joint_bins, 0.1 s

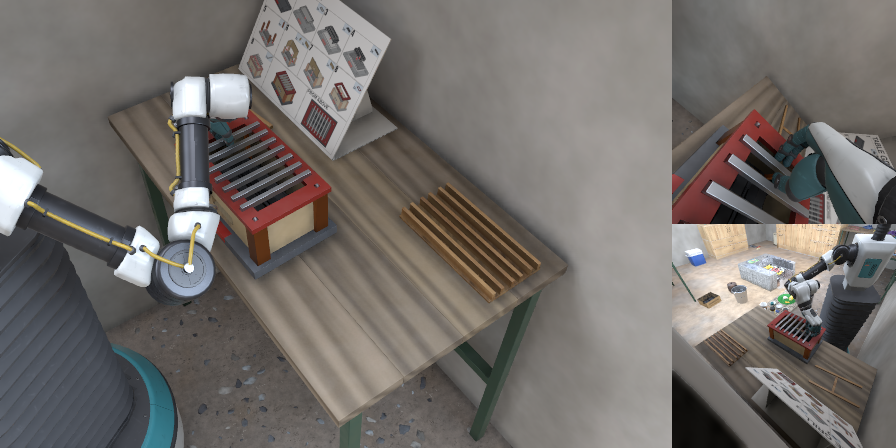R joints 16 54 122 75 -80 -35, 463 -313 149, 21 -8 -97, 48 88 3, 14, tips 14 32 124, 23 60 126, 6 62 126, -10 42 58, -22 41 52. Torso joints 311. Base. Camera -384 -939 1071, 60 27 -76, 41 -91 0

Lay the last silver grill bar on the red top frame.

129 129 129 129 128 129 41 128 128 128 128 128 128 128 128 128 128 128 128 128 127 128 128 128 128 128
